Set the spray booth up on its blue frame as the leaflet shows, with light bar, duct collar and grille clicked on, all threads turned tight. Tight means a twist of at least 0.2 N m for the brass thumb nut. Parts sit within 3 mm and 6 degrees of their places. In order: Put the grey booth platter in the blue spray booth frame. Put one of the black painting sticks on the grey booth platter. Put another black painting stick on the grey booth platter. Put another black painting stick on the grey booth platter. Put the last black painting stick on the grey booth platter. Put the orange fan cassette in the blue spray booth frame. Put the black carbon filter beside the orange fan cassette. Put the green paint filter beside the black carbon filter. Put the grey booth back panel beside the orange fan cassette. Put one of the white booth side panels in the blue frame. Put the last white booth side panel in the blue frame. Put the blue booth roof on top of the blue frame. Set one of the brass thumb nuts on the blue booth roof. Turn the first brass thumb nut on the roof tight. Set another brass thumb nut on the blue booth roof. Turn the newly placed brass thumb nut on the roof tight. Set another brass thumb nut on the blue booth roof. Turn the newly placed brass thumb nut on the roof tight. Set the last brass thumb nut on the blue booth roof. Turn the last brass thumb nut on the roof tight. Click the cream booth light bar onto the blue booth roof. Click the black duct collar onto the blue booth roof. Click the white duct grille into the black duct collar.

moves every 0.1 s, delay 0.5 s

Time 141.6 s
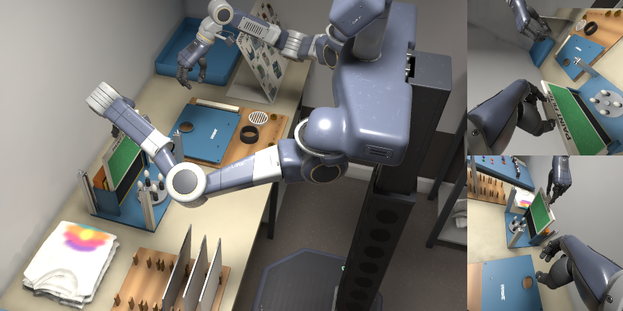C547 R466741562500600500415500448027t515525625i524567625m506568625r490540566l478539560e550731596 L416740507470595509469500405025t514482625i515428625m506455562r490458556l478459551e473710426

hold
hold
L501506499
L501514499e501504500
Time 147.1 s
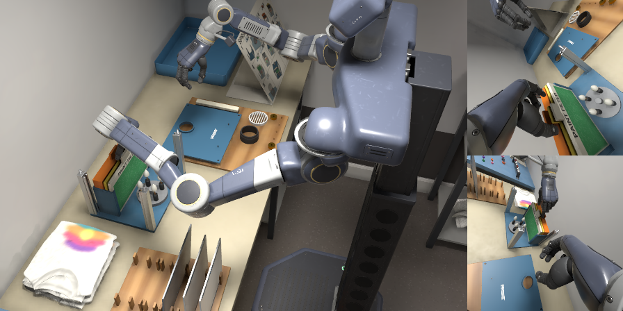C547 R466741562500600500415500448027t515525625i524567625m506568625r490540566l478539560e550731596 L417758507470595508469499405065t515502626i520402626m505443610r490460566l479461560e475718426

hold
hold
hold
hold
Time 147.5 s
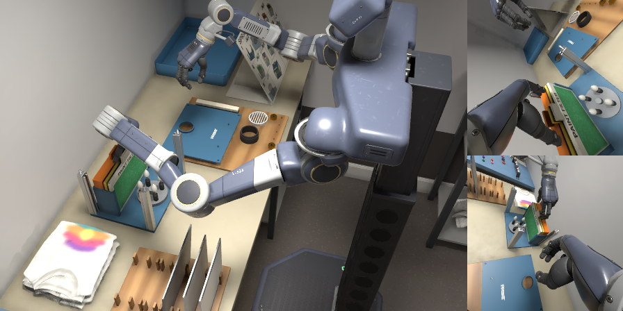C547 R466741562500600500415500448027t515525625i524567625m506568625r490540566l478539560e550731596 L417758507470595508469499405096t515512623i523399626m506395626r490460566l479461560e475718426

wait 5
L501498499t500498501i501498499m500501500
L501493499501497500500t500485502i501506500m500509500
L502487498501494499500t500483502i501508500m500512500
L505483492502490498500i500507499m500512500
L508483485502487498500t500492499i500508499m500512500e503497477
L513488475502484498500t500491499i500510499m500512500
L517493466503483497500t500489500i500511500m500512500
L519497462503483497500t500488500i500512500m500512500
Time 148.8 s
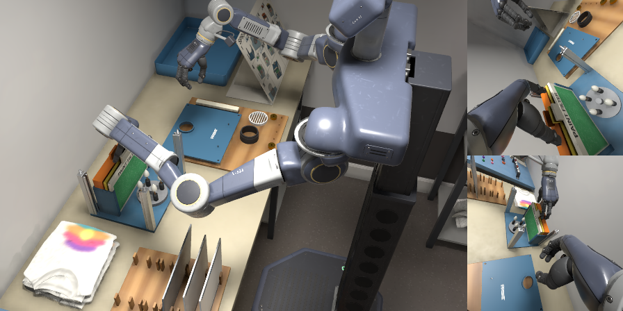C547 R466741562500600500415500448027t515525625i524567625m506568625r490540566l478539560e550731596 L417756507470595508472500404087t515503625i524403627m506400625r490460566l479461560e475718425

L520498461503482497500t500490500i500512500m500512500
L520498462503482496500t500491500i500512500m500512500
L520498462502482496500t500491500i500511500m500511500e525508468
L519498462502482497500t500492500i500505500m500505500e526506470
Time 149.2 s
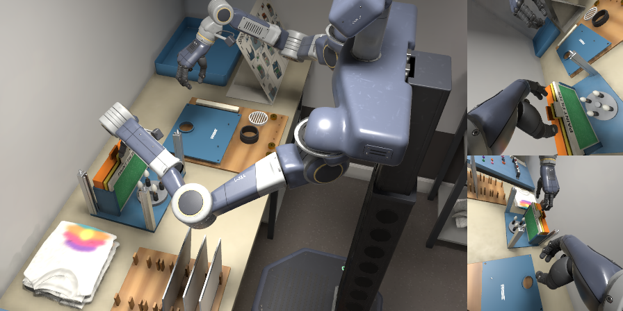C547 R466741562500600500415500448027t515525625i524567625m506568625r490540566l478539560e550731596 L421750499472596505493503400059t515490624i524415625m506415625r490460566l479461560e479720410

L519498462503483497500t500496500i500504500m500503500
L520498461503483496500m500502500
L520497461502482496500t501495498i500505499m500504498r500500499l500500499
L519498462502482497500t500499500i500501500m501500500r500500501l501500500
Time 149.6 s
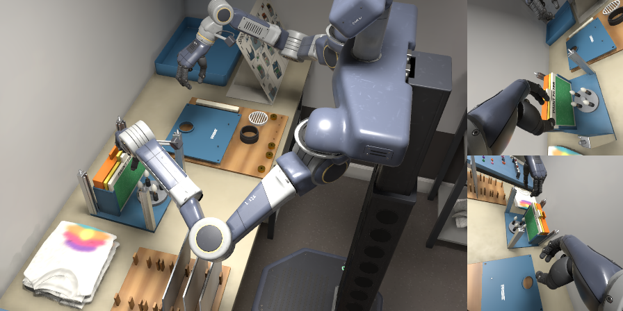C547 R466741562500600500415500448027t515525625i524567625m506568625r490540566l478539560e550731596 L429749482476597503521508403032t515477625i524430625m506431626r490460566l479461560e490725394

L519498462502482497500r500500501e532507483
L519498462502483496500e532505484
L520498462502483496500i500499500
L520498461502482496500
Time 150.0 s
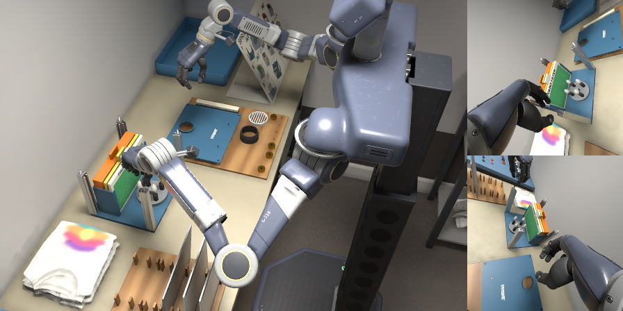C547 R466741562500600500415500448027t515525625i524567625m506568625r490540566l478539560e550731596 L437749464480598501547510412021t515472625i524436625m506436625r490460566l479461560e505730383

L519498461502482497500
L519498462502483497500
L519497462503483497500e533503495
L519498463503483497500
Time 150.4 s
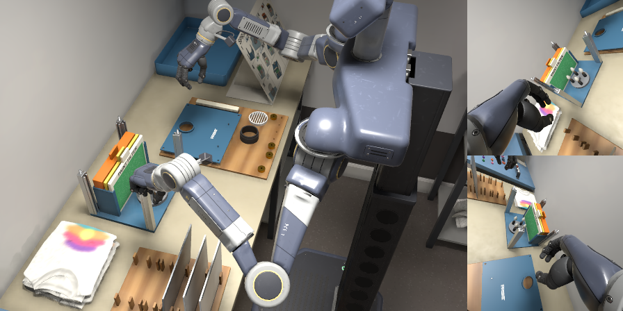C547 R466741562500600500415500448027t515525625i524567625m506568625r490540566l478539560e550731596 L446748447485599500569511429020t515471625i524436625m507436625r490460566l479461560e520734376

L518499465502484497500
L515501471501487497500e519511507
L511505479501490498500e512518514
L506515489501494499500e509525522
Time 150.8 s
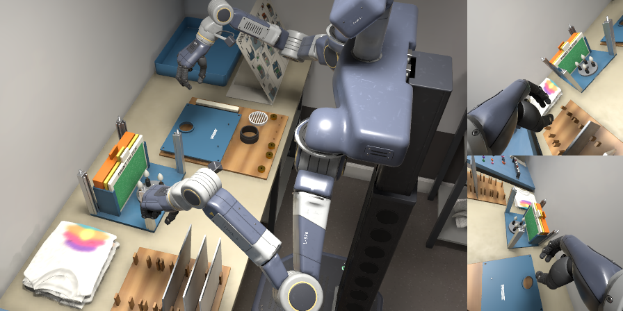C547 R466741562500600500415500448027t515525625i524567625m506568625r490540566l478539560e550731595 L454747430489599500587509451020t515471625i524436625m507435625r490460566l479461560e536737373

L503522496500498499500e506527526
L502520499e504522522
L501514500e502515517
L501508500e500510513
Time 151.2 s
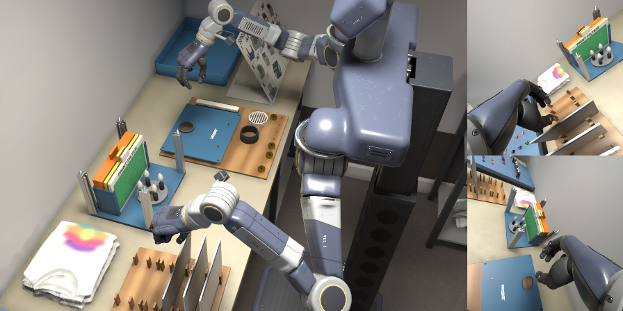C547 R466741562500600500415500448027t515525625i524567625m506568625r490540566l478539560e549731596 L461748416493600502596507472020t515471625i524436625m507435625r490460566l479461560e547743377

L501504500e499507510
L501502500e499504505
Le499501501
hold
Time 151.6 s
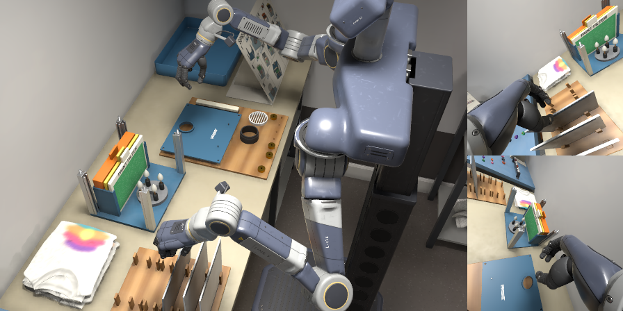C547 R466741562500600500415500448027t515525625i524567625m506568625r490540566l478539560e549731596 L462756414494600502597506475020t515471625i524436625m507435625r490460566l479461560e549753387

hold
hold
L501504500e500505507
L501509500e501510514
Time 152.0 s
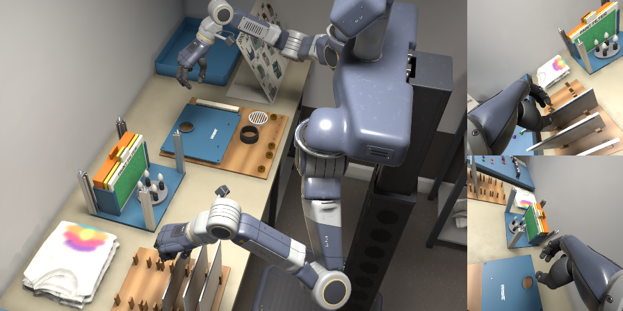C547 R466741562500600500415500448027t515525625i524567625m506568625r490540566l478539560e549731595 L462758414494600502597506475020t515471625i524436625m507435625r490460566l479461560e549755389

L501512500e502512518
L501512500e502512519
L501510500e501510517
L502507499e500508514
L502504499e499506511
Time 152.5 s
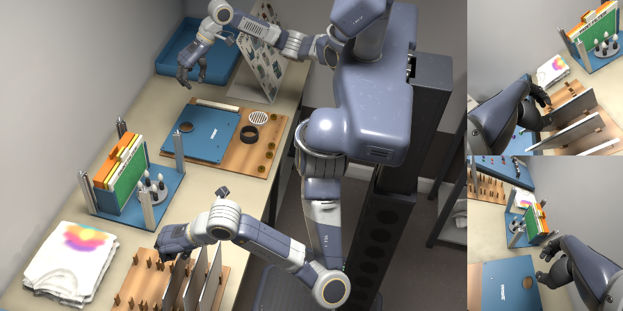C547 R466741562500600500415500448027t515525625i524567625m506568625r490540566l478539560e549731595 L462760414494600502597506475020t515471625i524436625m507435625r490460566l479461560e550757393

L501502500e498504509
Le498502505
hold
hold
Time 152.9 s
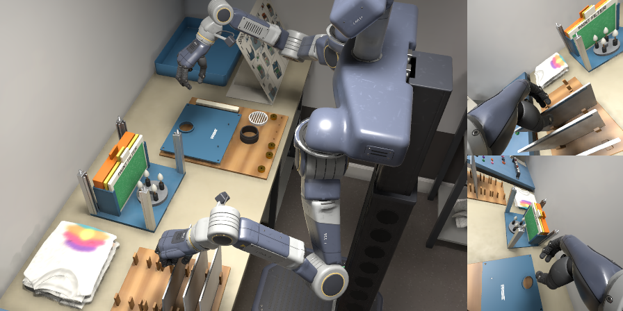C547 R466741562500600500415500448027t515525625i524567625m506568625r490540566l478539560e549731596 L462765414494600502597506475020t515471625i524436625m507435625r490460566l479461560e551762400

hold
Lt500494500i500505500m500505500
hold
Lt500494500i500505500m500506500
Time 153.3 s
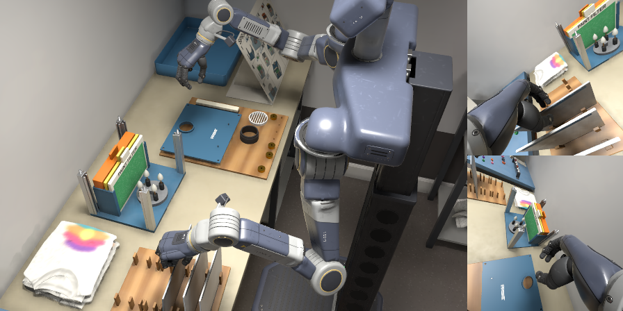C547 R466741562500600500415500448027t515525625i524567625m506568625r490540566l478539560e549731595 L462765414494600502597506475020t515471625i524436625m507435625r490460566l479461560e550763403

Lt500495500i500505500m500506500
Lt500495500i500505500m500506500
Lt500495500i500505500m500506500
Lt500495500i500506500m499505500
Lt500496498i499502499m499502498r500500499
Lt501490496i499503498m499504497r500500498l500500498
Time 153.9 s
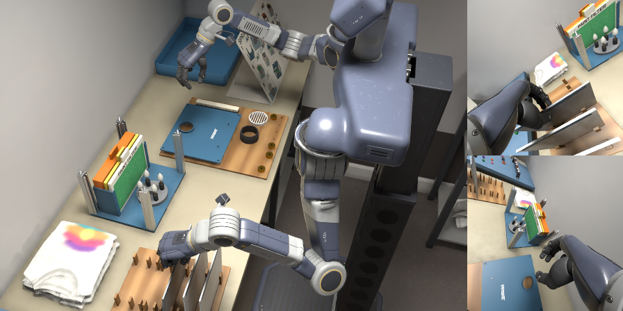C547 R466741562500600500415500448027t515525625i524567625m506568625r490540566l478539560e549731595 L462765414494600502597506475008t515465625i524441625m507441626r490460566l479461560e550763403

Lt502484494i498505497m500506496r500500497l500500497
Lt502485494r500500497
Li498506498m499508497r500500497l501500497
Lr500500497
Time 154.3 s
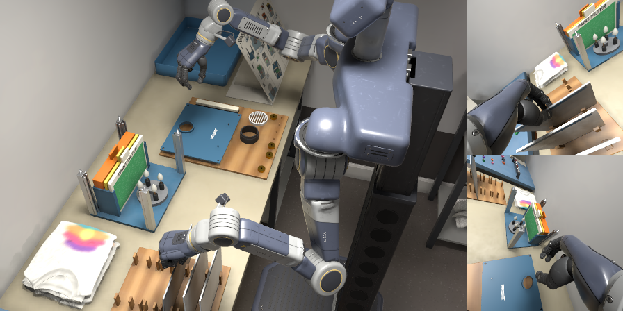C547 R466741562500600500415500448027t515525625i524567625m506568625r490540566l478539560e549731595 L462765414494600502597506475001t515462626i524446626m506446627r490460566l479461560e550763403

Lm499508496r500500497l501500498
Lr500500497l500500498
L501496500
L501488500r500499497l500500498e491499496
